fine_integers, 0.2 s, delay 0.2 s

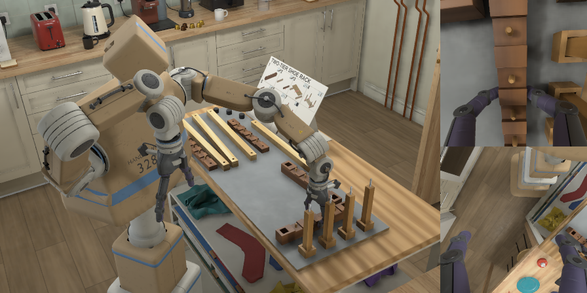R 283 -201 410, 0 0 -100, 0 100 0, 126, tips 0 -74 146, 0 74 147. L 505 274 42, 0 0 -100, 82 -57 0, 31, tips 0 23 145, 0 -24 146. Base. Camera 854 -1003 1161, -41 74 -53, 89 45 -5
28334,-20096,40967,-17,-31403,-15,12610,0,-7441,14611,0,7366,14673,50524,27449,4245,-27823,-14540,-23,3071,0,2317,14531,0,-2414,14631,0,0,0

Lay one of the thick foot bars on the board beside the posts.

28323,-20101,40971,-18,-31416,-5,12610,0,-7436,14613,0,7360,14675,50617,27455,3963,-27832,-14544,-40,1577,0,-977,12930,0,2313,11840,20,-15,-2
